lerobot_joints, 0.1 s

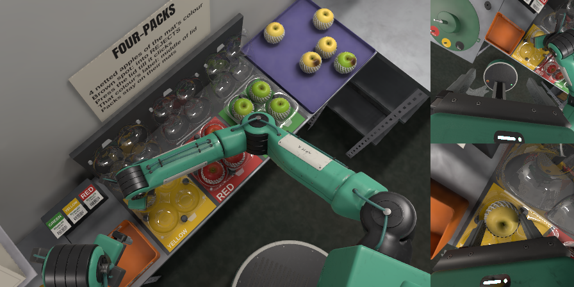R joints 64 23 -66 81 61 -96 28, 678 -118 63, 7 0 -100, 38 -92 3, 73. L joints 113 25 -87 89 -69 103 -113, 576 74 406, 0 0 -100, 0 -100 0, 110. Torso joints 677. Base. Camera 380 -12 1193, 13 -29 -95, -92 -40 0
{"right_j1.pos": 64.3, "right_j2.pos": 23.0, "right_j3.pos": -65.7, "right_j4.pos": 80.6, "right_j5.pos": 60.9, "right_j6.pos": -96.0, "right_j7.pos": 27.8, "right_grip.pos": 66, "left_j1.pos": 113.0, "left_j2.pos": 24.5, "left_j3.pos": -86.9, "left_j4.pos": 88.7, "left_j5.pos": -69.1, "left_j6.pos": 102.7, "left_j7.pos": -112.9, "left_grip.pos": 100, "t1.pos": 677.2, "forward.pos": 0.0, "left.pos": 0.0, "turn_left.pos": 0.0}

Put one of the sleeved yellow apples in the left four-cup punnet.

{"right_j1.pos": 64.4, "right_j2.pos": 22.9, "right_j3.pos": -65.7, "right_j4.pos": 80.6, "right_j5.pos": 61.0, "right_j6.pos": -96.1, "right_j7.pos": 27.8, "right_grip.pos": 85, "left_j1.pos": 113.0, "left_j2.pos": 24.6, "left_j3.pos": -86.9, "left_j4.pos": 88.7, "left_j5.pos": -69.1, "left_j6.pos": 102.7, "left_j7.pos": -112.9, "left_grip.pos": 100, "t1.pos": 677.3, "forward.pos": 0.0, "left.pos": -0.1, "turn_left.pos": 0.0}
